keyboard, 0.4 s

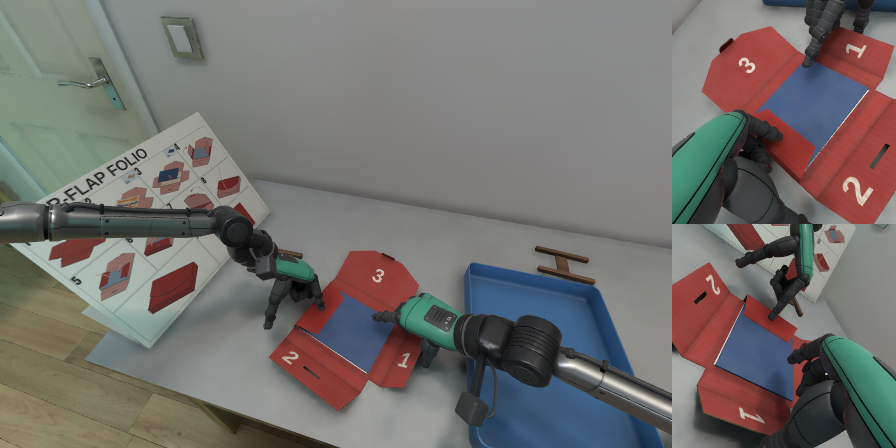R 112 524 243, -19 97 17, -72 -25 64, 68, tips 15 -9 124, 15 103 124, 6 44 74, -10 40 66, -19 35 61. L -79 517 291, -6 93 -37, -84 -24 -49, 66, tips 15 9 124, 17 -101 126, 6 -43 74, -10 -40 66, -19 -34 61. Base. Head 4 38. Camera 1318, -1 69 72, 100 1 0

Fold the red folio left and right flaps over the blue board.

R> a9 r11 w5 i7 j8 x1 L> w1
